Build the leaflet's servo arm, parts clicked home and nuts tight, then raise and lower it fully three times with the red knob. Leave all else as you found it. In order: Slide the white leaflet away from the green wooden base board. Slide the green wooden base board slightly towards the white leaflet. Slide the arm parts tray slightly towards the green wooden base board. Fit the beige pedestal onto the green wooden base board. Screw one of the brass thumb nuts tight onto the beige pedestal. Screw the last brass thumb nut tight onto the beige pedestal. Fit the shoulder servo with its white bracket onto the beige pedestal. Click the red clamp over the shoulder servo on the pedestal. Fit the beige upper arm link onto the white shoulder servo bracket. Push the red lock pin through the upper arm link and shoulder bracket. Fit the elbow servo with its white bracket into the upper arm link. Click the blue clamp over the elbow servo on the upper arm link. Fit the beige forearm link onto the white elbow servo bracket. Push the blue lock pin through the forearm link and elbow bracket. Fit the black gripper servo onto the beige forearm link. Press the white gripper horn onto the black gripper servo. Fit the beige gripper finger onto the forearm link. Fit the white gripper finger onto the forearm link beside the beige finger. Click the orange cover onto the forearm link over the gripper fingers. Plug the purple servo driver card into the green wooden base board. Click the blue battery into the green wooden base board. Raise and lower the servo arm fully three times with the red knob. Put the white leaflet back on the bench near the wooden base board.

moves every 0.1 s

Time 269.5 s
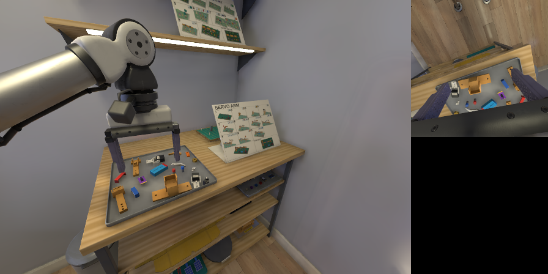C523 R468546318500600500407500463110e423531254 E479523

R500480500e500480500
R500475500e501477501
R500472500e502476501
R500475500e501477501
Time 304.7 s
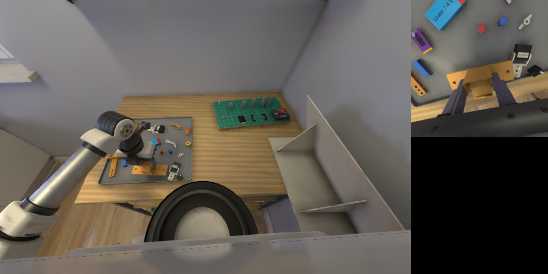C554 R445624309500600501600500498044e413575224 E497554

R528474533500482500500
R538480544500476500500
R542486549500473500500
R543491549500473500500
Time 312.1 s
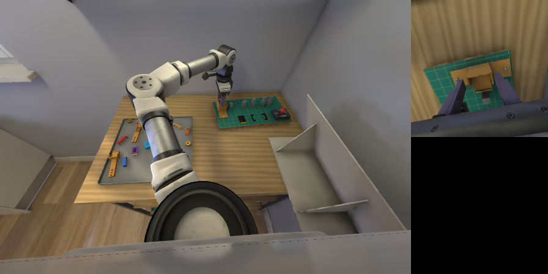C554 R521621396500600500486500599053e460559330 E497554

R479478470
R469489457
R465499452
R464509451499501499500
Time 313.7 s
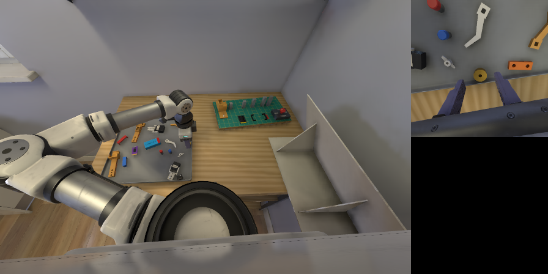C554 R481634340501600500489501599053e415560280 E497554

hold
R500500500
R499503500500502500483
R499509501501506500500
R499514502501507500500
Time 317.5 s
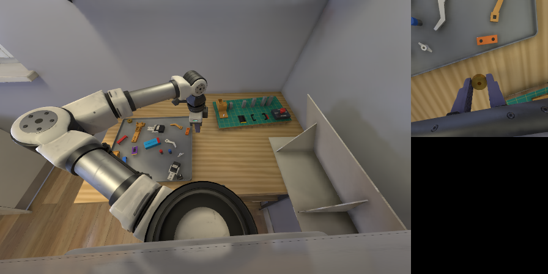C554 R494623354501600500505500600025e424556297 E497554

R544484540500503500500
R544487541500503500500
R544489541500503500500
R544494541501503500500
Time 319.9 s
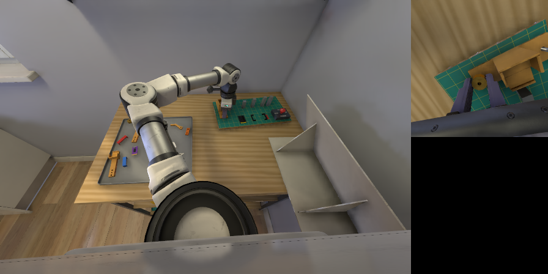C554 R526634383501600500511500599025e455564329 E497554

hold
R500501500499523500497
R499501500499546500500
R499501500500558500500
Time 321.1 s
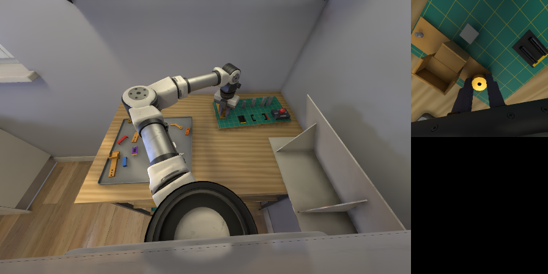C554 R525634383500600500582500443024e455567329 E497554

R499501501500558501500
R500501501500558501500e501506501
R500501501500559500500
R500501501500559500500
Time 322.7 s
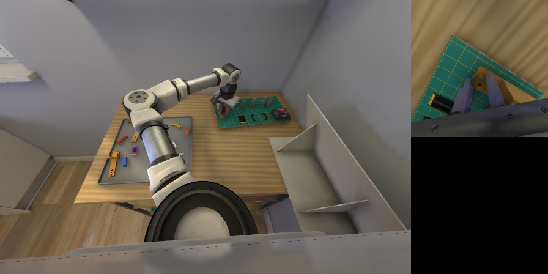C554 R526634383501600500425500566024e454570329 E497554

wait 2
R501501500500500500500
hold
R501501500500500500509
hold
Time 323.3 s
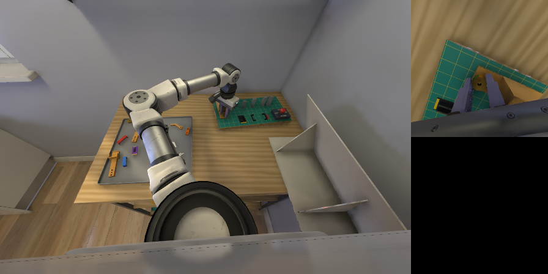C554 R526634383501600500428501570024e454570329 E497554

hold
hold
R500500500500496500500
R500499500500476500500
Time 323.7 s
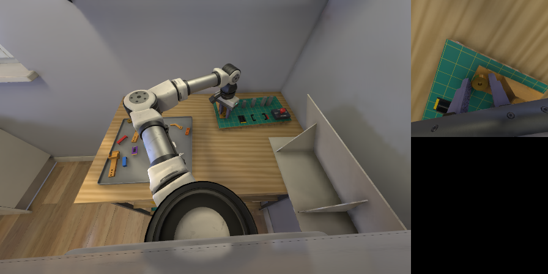C554 R526634383501600500427501569033e454570329 E497554

R500498501500454500500e500501500
R500498501501442499500
R500500501501440499500
R499500500500440500500
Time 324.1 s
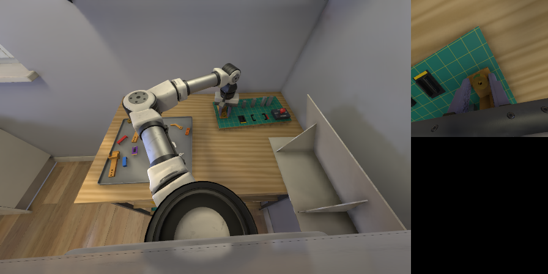C554 R526634383501600501400501504033e454571328 E497554

R499500500499440500500
R499500501500440500500
R500500501500440499500
R500500500500440499500
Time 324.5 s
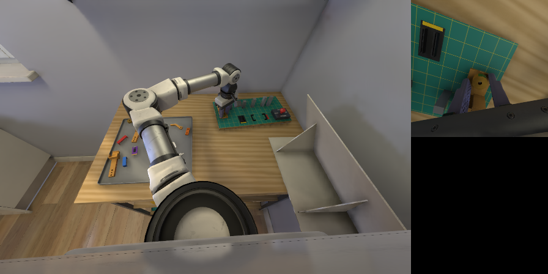C554 R526634384500600501431501428033e454569329 E497554

R500500499500440500500
R499500499500440500500e500500500
R500500500500440500500
R499500500500440500500
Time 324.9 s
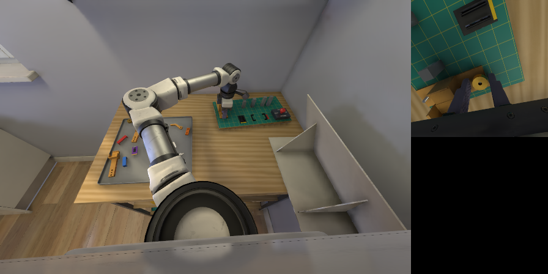C554 R525633383500600500508500400033e455569329 E497554

R500500500500440500500
R500500499501440500500
R500500500501440500500
R500500500500440499500
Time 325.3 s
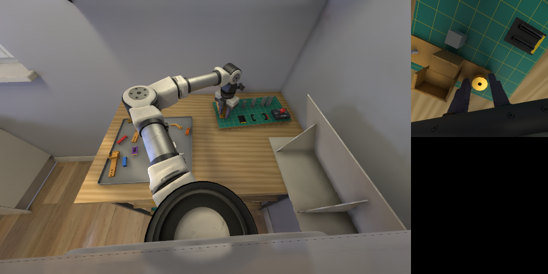C554 R525633383499600500580501440033e455567329 E497554

R500500500500439499500e500500500
R500500499500439499500
R500500499500440500500
R500500500500440500500
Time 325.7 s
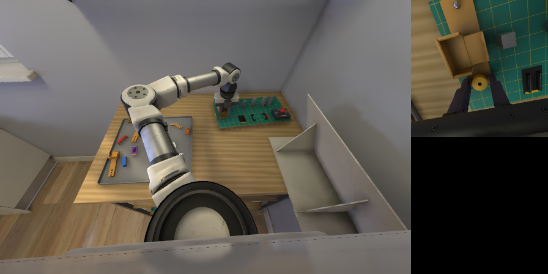C554 R525633383500600499598500520033e455566329 E497554

R501500500500440500500
R501500500500440500500
R501500500500440500500e500499500
R500500500500440500500
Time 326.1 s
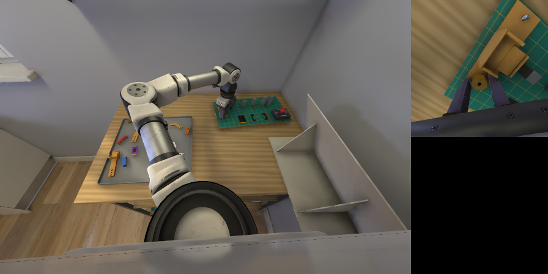C554 R526633383500600499550500587033e455565329 E497554

R500500500500444500500
R500500500500463500500
hold
hold
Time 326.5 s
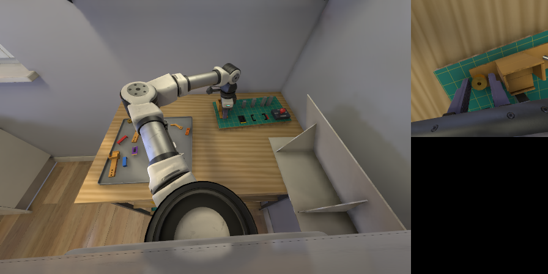C554 R526634383501600499498501600033e455564329 E497554

hold
R500500500500500500467
hold
hold
hold
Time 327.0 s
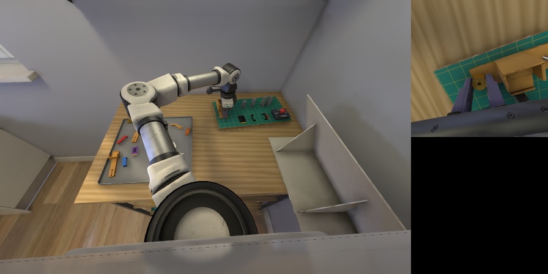C554 R526634383501600499498501600023e455564329 E497554

hold
hold
R500500500500513500500
R499500500500535500500
R499500500500553500500
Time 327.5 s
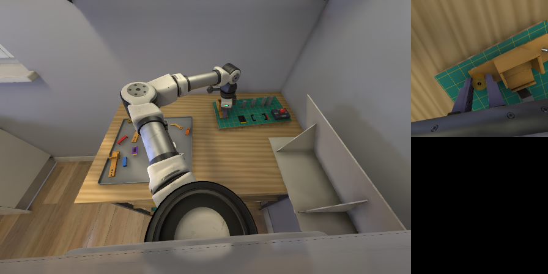C554 R526634383501600499519501598023e455564329 E497554

R499500500500559500500
R499500500500560500500
R499500500500560500500
R499500500500560500500
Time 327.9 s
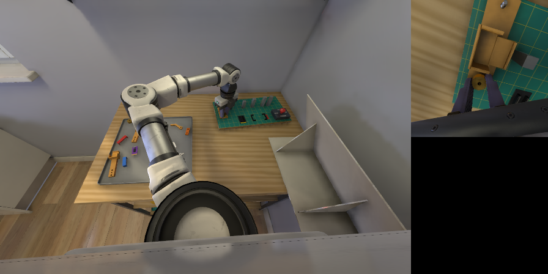C554 R526634383501600499586500551023e455566329 E497554

R499500501500560501500
R499500501500560501500
R499500501500560500500
R499500501500560500500
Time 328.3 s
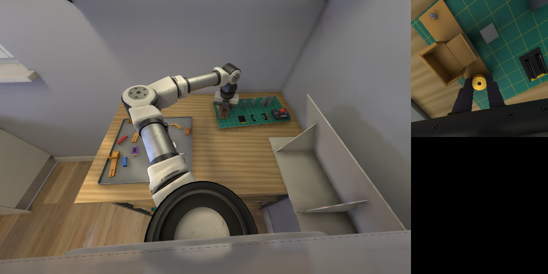C554 R525634383500600499595500470023e455567329 E497554

R499500502500560501500
R500500502500560501500
R500500502501560500500e499507500
R500500502501560500500
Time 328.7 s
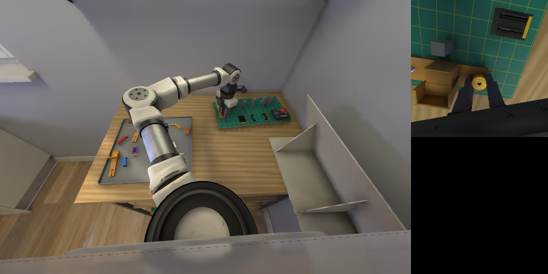C554 R525634383500600500541500409023e455568329 E497554

R500500502500560500500
R500500502500560500500
R501500501501560500500
R501500501501561500500
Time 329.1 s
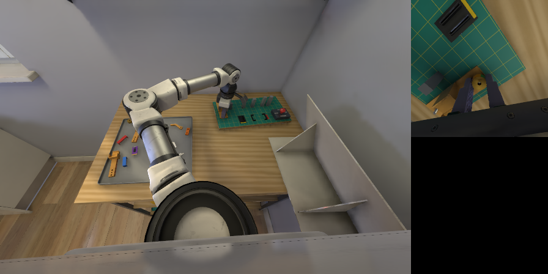C554 R525634383500600500459500409023e454570329 E497554

R501500501500561500500
R501500501500560500500
R501500501500560500500
R501500500500560500500
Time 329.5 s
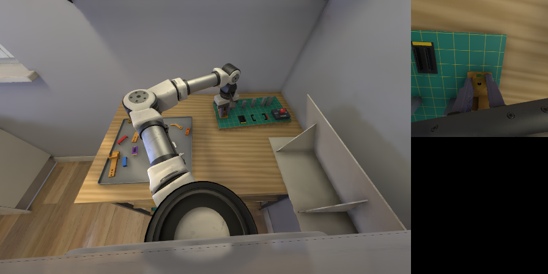C554 R525634383501600500405501470023e454570329 E497554

R501500500501560500500
R501500500501560500500
R501500500500561500500
R501500500500548500500
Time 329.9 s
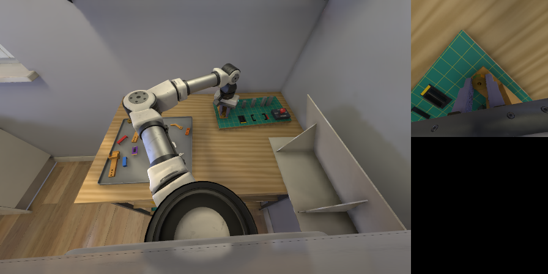C554 R526634383501600500414501552023e454571329 E497554

R500500500500525500500
hold
hold
hold
R500500500500500500510
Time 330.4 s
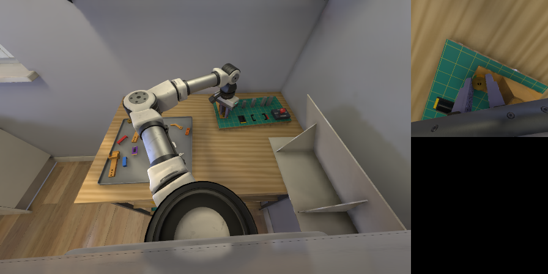C554 R526634383501600500428501569023e454571329 E497554

hold
hold
hold
R500500500500488500500
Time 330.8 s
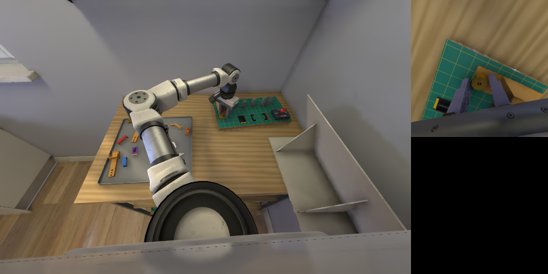C554 R526634383501600500428501569033e454571329 E497554

R501500500500465500500e500502500
R501500500500447500500
R500500500500441500500
R499500501500440500500
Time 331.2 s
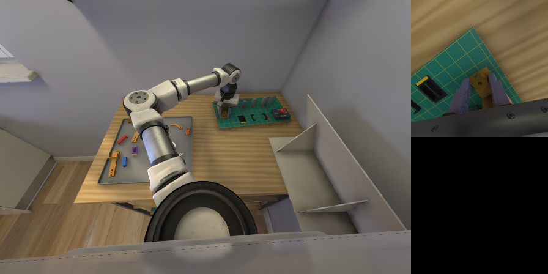C554 R526634383501600500401501514033e454571329 E497554

R499500501500440500500
R500500500500440500500
R500500500500440500500
R500500500500440500500e500501500
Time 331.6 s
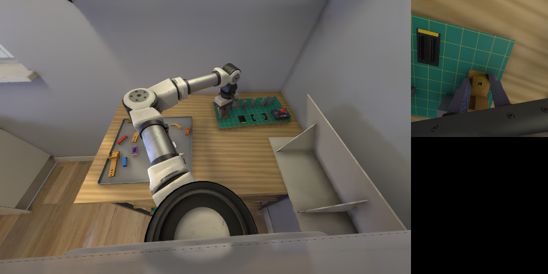C554 R526634383500600500424500436033e455569329 E497554

R499500500500439500500
R499500500501439499500
R499500500501440500500
R500500500500440500500
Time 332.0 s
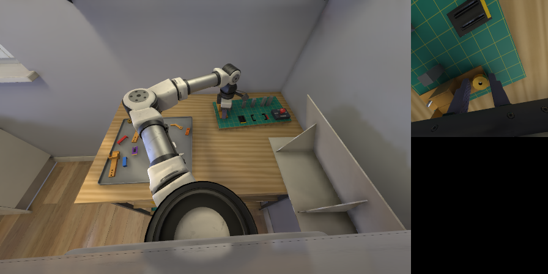C554 R525634384500600501498501400033e454569329 E497554

R500500499500440499500
R500500499500440499500
R499500499500440500500
R500500500500440500500
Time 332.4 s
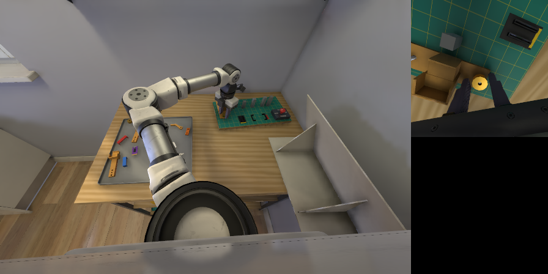C554 R525634383500600500573500432033e455568329 E497554

R500500500500440500500
R500500500500440500500e500501500
R500500500500440500500
R501500500501440499500
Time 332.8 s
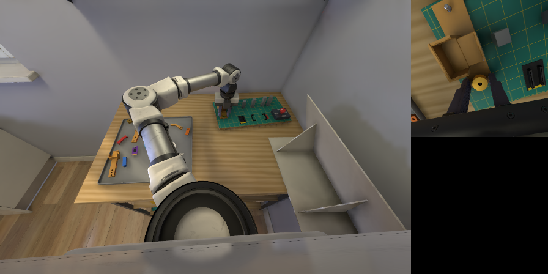C554 R525634383500600499600500510033e455567329 E497554

R501499500501440500500
R501499499500440500500
R501500500500440500500
R500501500500440499500
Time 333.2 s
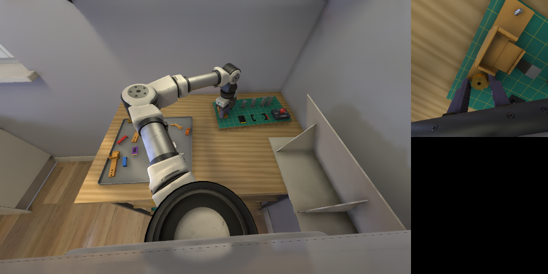C554 R526634383500600499559500581033e455565329 E497554

R500500500500440499500
R500500500500452500500
R500500500500475500500
R500500500500492500500
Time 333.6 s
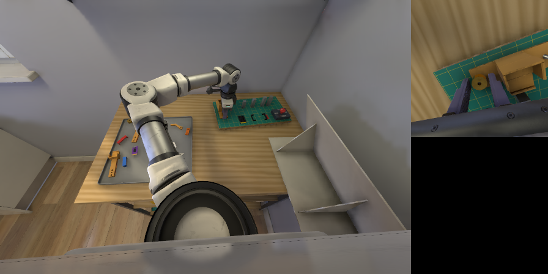C554 R526634383501600500499500600033e455564329 E497554

hold
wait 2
R500500500500501500467
hold
hold
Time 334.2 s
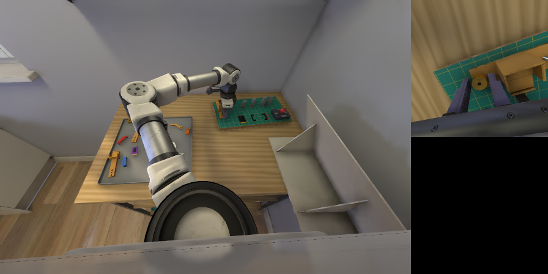C554 R526634383501600500498500600033e455564328 E497554

hold
hold
hold
R500500500500512500500
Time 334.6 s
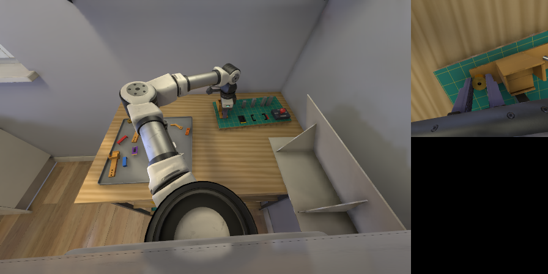C554 R526634383501600500498500600023e455564328 E497554

R500501500500535500500
R500501500500553500500
R499501500500559500500
R499501500500560501500e499507500
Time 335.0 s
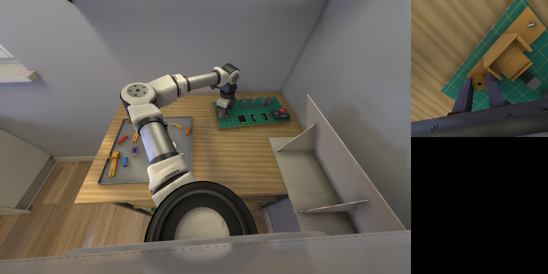C554 R526634383501600499557500582023e455565329 E497554

R499501500500560501500
R499501500500560501500
R499501500500560501500
R499501501500561501500
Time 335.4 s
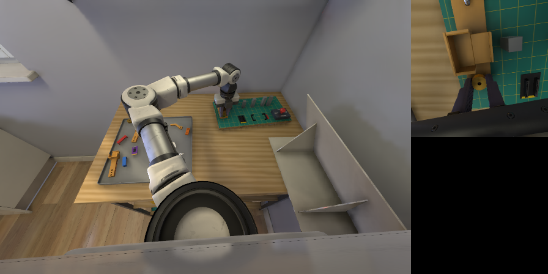C554 R525634383500600499599500512023e455567329 E497554

R499501501500561501500
R499501501500560501500
R499501501500560501500
R499501501500560501500
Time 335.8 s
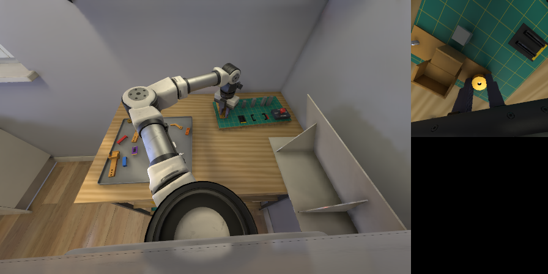C554 R525634383500600499575499433023e454568329 E497554

R500501501501560501500
R500501502501560501500
R500501502501561501500
R500501502501561501500
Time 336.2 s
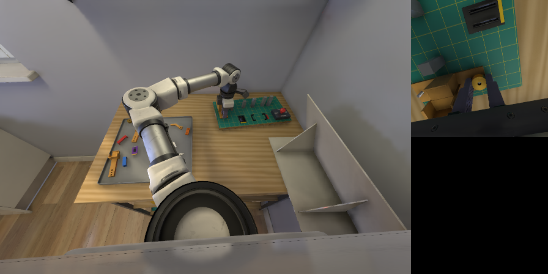C554 R525634383500600500500500400023e455568329 E497554

R500501501501560501500e498505499
R500501501501560500500
R501501501500560500500
R501501501500560500500
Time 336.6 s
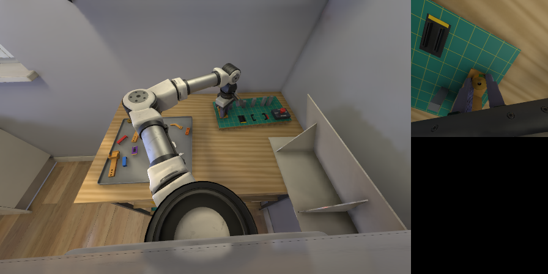C554 R525633383500600500425500434023e454570329 E497554

R501501501500560500500
R501501501500561500500
R501501500500561500500
R501501500500560500500
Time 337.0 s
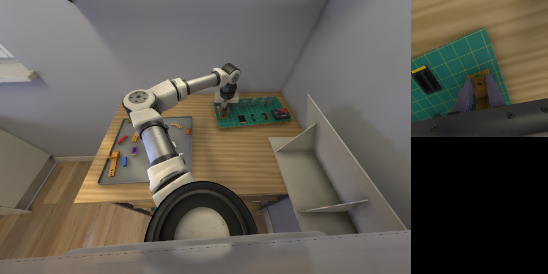C554 R526633383501600500401501513023e454570329 E497554

R501501500500560500500
R501501500500548500500
R501501500500526500500
hold
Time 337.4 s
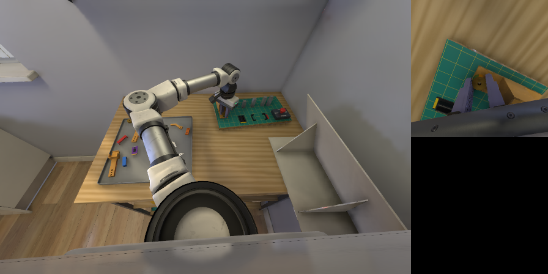C554 R526634383501600500428501570023e454571329 E497554

hold
hold
R500501500500500500510
hold
hold
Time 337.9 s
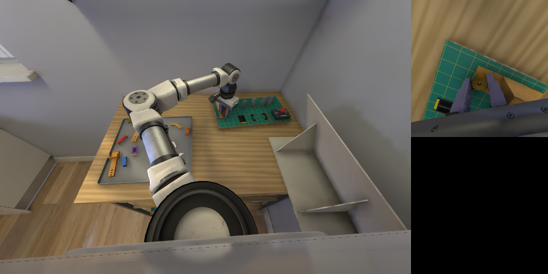C554 R526634383501600500429501570033e454571329 E497554

hold
hold
hold
R500500500500487500500
R500500501501465500500
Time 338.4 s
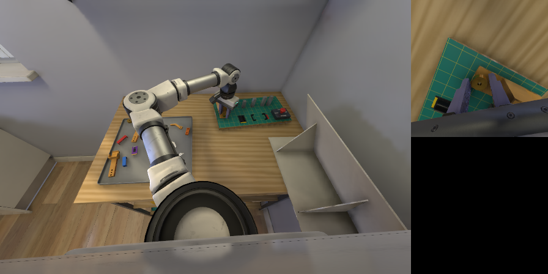C554 R526634383501600500421501561033e454571329 E497554

R500499501501447500500
R500499501500441500500e500501500
R500500500500440500500
R500501500500440499500
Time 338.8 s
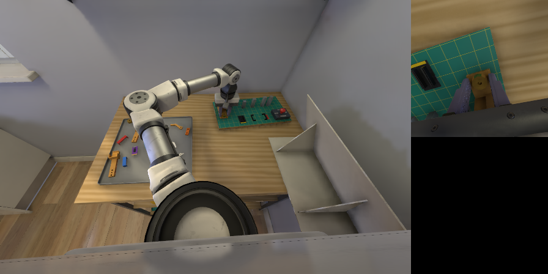C554 R526634383500600501401500484033e454571329 E497554

R500500500500440499500
R499499500500439499500
R499500500500439500500
R499500500500440500500
